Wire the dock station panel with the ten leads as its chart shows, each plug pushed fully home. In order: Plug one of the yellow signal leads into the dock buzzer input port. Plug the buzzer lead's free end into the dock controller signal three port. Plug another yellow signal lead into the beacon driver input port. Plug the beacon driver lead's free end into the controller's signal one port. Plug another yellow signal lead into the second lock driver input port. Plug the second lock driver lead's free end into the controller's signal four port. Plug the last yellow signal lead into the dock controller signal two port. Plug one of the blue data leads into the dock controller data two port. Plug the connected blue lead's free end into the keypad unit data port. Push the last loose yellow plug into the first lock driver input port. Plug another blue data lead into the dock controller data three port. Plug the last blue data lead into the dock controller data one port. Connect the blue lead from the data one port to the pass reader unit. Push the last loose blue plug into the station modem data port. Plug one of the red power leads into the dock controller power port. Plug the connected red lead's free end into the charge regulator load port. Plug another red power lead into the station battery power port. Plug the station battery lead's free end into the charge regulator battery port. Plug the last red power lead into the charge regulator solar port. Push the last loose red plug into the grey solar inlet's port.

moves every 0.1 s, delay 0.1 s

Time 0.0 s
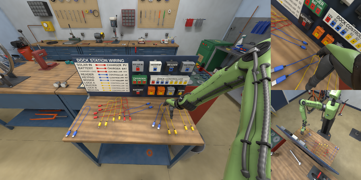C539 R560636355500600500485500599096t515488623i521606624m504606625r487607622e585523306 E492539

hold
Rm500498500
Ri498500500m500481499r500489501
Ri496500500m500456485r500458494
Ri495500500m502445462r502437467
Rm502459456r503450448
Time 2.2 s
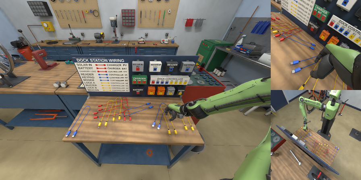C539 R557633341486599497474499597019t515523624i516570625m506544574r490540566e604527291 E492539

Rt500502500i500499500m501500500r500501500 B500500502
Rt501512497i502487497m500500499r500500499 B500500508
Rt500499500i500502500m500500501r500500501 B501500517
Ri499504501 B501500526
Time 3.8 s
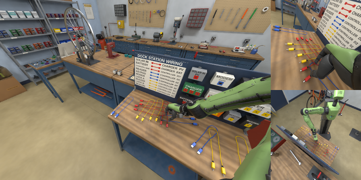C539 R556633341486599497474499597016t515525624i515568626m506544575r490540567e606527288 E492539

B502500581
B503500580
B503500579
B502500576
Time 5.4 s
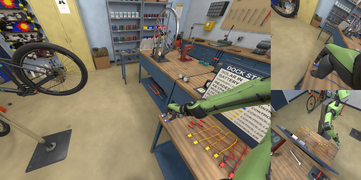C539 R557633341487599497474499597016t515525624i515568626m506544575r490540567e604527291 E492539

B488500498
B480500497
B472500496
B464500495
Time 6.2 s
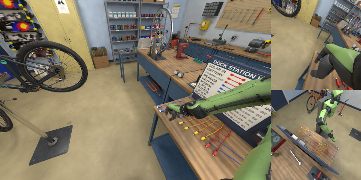C539 R557634341486599497474499597016t515525624i515568626m506544575r490540567e603527294 E492539

B438500494
B435500495
B432501493
B430501492
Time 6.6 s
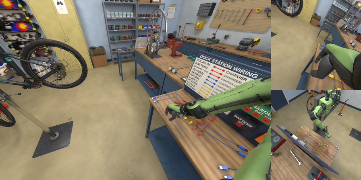C539 R557634341486599497474499597016t515525624i515568626m506544575r490540567e603527295 E492539

B429501494
B430500494
B431500494
B434501493
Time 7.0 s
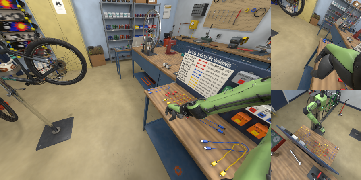C539 R557633341486599497474499597016t515525624i515568626m506544575r490540567e603528295 E492539

B436501492
B439500495
B444500496
B449500494
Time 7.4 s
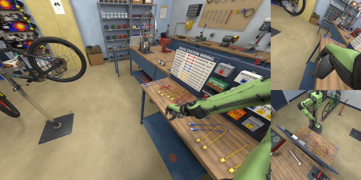C539 R557633341486599497474499597016t515525624i515568626m506544575r490540567e603528295 E492539

B455500494
B461500496
B469500497
B476500497
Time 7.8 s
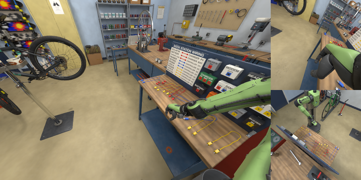C539 R557633341486599497474499597016t515525624i515568626m506544575r490540567e603528294 E492539

B483500498
B491500499
hold
hold
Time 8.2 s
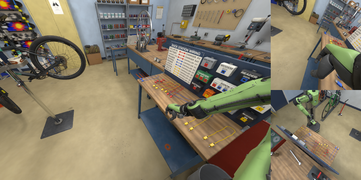C539 R557633341486599497474499597016t515525624i515568626m506544575r490540567e604528292 E492539

hold
hold
hold
hold
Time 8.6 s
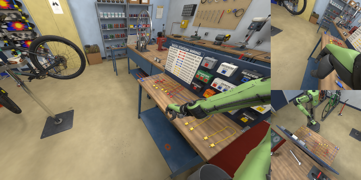C539 R557634341486599497474499597016t515525624i515568626m506544575r490540567e604527291 E492539

R500504500e500504500
R500511500e500511500
R500518500e499517501
R499523501e497520503
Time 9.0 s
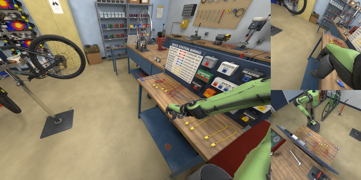C539 R557634341487599497474499597016t515525624i515568626m506544575r490540567e604527291 E492539

R499526501e496521504
R499527501e498522503
R499524501e500522501
R499524501e500522501
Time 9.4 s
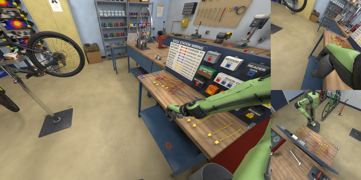C539 R557635341487599496474501597016t515525624i515568626m506544575r490540567e603526292 E492539

R499524500e500522500
R498523501e500522500
R498523501e500521500
R498520501e501521498
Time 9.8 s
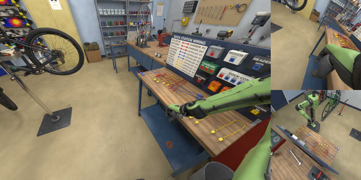C539 R557634341487599496474500597016t515525624i515568626m506544575r490540567e603526292 E492539

R499515501e503519496
hold
hold
hold
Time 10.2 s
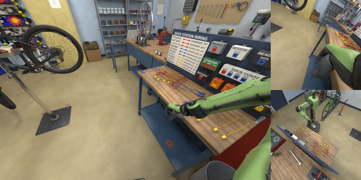C539 R557633341486599497474499597016t515525624i515568626m506544575r490540567e604527291 E492539

hold
hold
R501499503498499503500
R503495506497497507500
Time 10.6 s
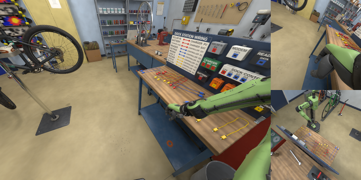C539 R557633341486599497474500597016t515525624i515568626m506544575r490540567e604527291 E492539

R507491508496496511500
R511487507495496514500
R514484506495496518500
R518483503496497520500
